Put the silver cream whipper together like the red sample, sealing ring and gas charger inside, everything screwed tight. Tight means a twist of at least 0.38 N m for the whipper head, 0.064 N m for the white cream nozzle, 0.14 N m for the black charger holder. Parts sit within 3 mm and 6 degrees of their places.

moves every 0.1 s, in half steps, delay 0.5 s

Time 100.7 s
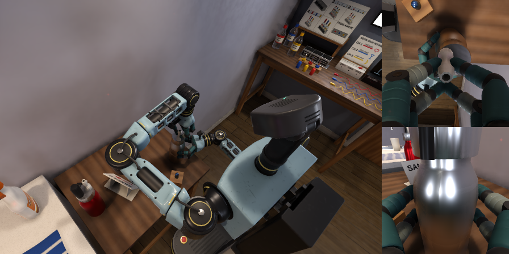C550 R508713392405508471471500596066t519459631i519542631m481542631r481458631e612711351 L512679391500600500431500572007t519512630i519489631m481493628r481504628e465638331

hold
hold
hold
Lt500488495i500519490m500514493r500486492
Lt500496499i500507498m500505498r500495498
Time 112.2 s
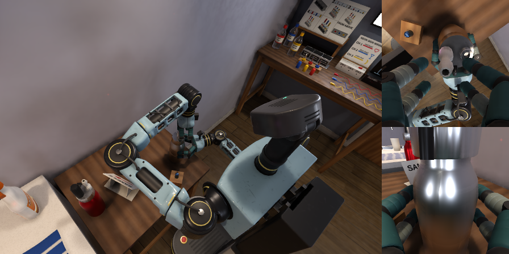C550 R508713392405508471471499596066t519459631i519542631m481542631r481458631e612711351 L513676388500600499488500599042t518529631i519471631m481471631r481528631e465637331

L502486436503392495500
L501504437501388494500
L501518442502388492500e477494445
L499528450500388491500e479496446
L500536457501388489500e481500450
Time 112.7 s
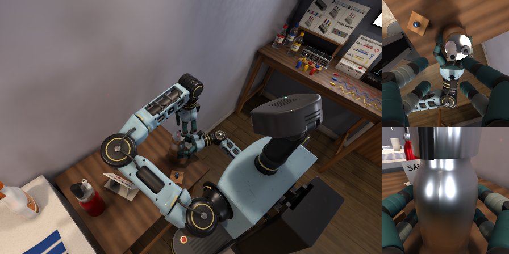C550 R508713392405508471471499596066t519459631i519542631m481542631r481458631e612711351 L513664385501600502460499592042t518529631i519471631m481471631r481529631e464625327

L499542463499388488500e481514459
L498544470499388488500
L498546474499388488500
L498548478498388486500
L499548481498388486500
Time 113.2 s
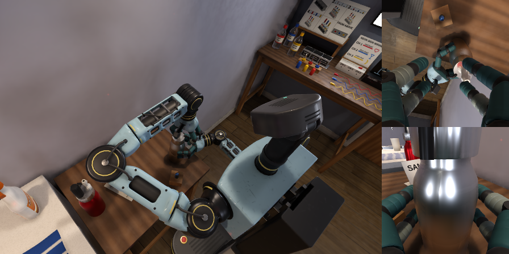C550 R508713392405508471471499596066t519459631i519542631m481542631r481458631e612710351 L513664374502600506411500545042t518529631i519471631m481471631r481529631e459623315

L499548484499388484500
L500548487498388483500e491512473
L499550488498388483500e492512476
L498552490496388482500e491514477
L498552490497388480500e493516478
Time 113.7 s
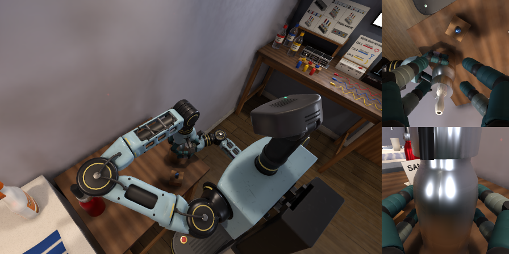C550 R508713392405508471471499596066t519459631i519542631m481542631r481458631e612711351 L512673367505599510409508460042t518529631i519471631m481471631r481529631e456625308

L497554492497388480500
L497556492497390480500
L499560493495390479500
L499564493496390478500
L501566494496392478500
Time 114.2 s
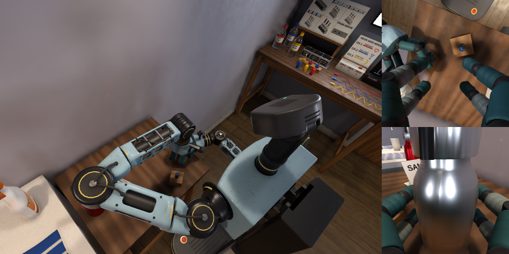C550 R508713392405508471471499596066t519459631i519542631m481542631r481458631e612711351 L512683365507599513459515410042t518529631i519471631m481471631r481529631e454628303

L500568496496398478500e497532492
L500564496494414481500
L501554498497432485500
L501538498498456490500
L501522498500476496500
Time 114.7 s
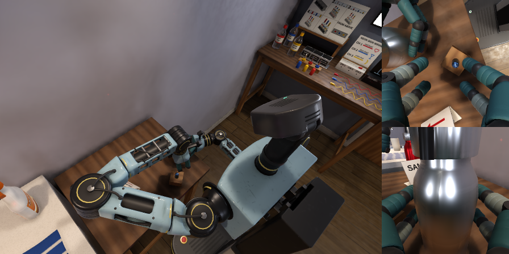C550 R508713392405508471471499596066t519459631i519542631m481542631r481458631e612710351 L511696363510598518544512411042t518529631i519471631m481471631r481529631e453634299

hold
L503502499
hold
L503498499500500500500
Rm499462489r499538490 L502500501
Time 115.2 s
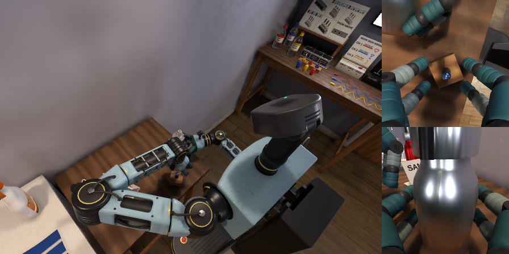C550 R508713392405508471471499596066t519459631i519542631m481542631r481458631e612710351 L511708363511597521586501450042t518529631i519471631m481471631r481529631e452640298

L502512501
L503526504
L504540502
L502550501
L503546499
L503538499
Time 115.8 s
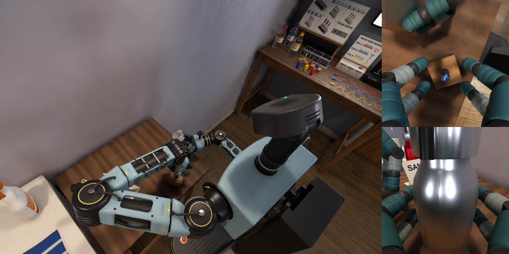C550 R508713392405508471471499596066t519459631i519542631m481542631r481458631e612710351 L511709363511597521589500454042t518529631i519471631m481471631r481529631e452641298

hold
L501510498
hold
hold
hold
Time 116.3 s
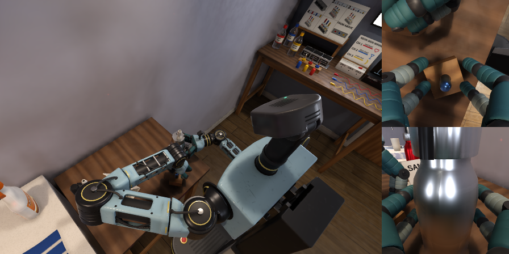C550 R508713392405508471471499596066t519459631i519542631m481542631r481459631e612710351 L511718363511597521589500454042t518529631i519471631m481471631r481529631e452645300

Lm500507500r500493500
Lm500508501r500492501
Lm500508501r500492501
Lm500509500r500492500
Lm500510499r500490499
Lm500511498r500490499
